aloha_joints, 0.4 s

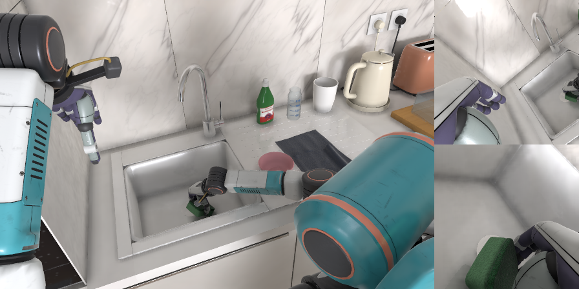R joints 78 -11 -88 41 53 -49 38, 660 199 778, 0 0 -100, 90 43 0, 49, tips 16 13 123, 21 78 123, 4 76 123, -13 71 120, -27 72 108. L joints 16 125 34 87 120 -95 16, 362 401 1363, 0 0 -100, -100 0 0, 93, tips 15 10 122, 21 -103 119, 4 -105 123, -13 -106 119, -28 -101 98. Torso joints 331. Camera -125 307 1653, 77 -20 -60, -31 -95 -9
[0.286, 2.175, 0.602, 1.514, 2.100, -1.650, 0.277, 1.00, 0.015, 0.010, 0.122, 0.021, -0.103, 0.119, 0.004, -0.105, 0.123, -0.013, -0.106, 0.119, -0.028, -0.101, 0.098, 1.365, -0.200, -1.536, 0.716, 0.923, -0.851, 0.661, 0.53, 0.016, 0.013, 0.123, 0.021, 0.078, 0.123, 0.004, 0.076, 0.123, -0.013, 0.071, 0.120, -0.027, 0.072, 0.108, 0.331]

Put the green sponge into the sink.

[0.285, 2.176, 0.602, 1.513, 2.100, -1.650, 0.277, 1.00, 0.015, 0.010, 0.122, 0.021, -0.103, 0.119, 0.004, -0.105, 0.123, -0.013, -0.106, 0.119, -0.028, -0.101, 0.098, 1.360, -0.202, -1.538, 0.707, 0.921, -0.844, 0.658, 0.36, 0.015, 0.017, 0.123, 0.021, 0.077, 0.123, 0.004, 0.075, 0.123, -0.013, 0.072, 0.120, -0.027, 0.074, 0.108, 0.331]
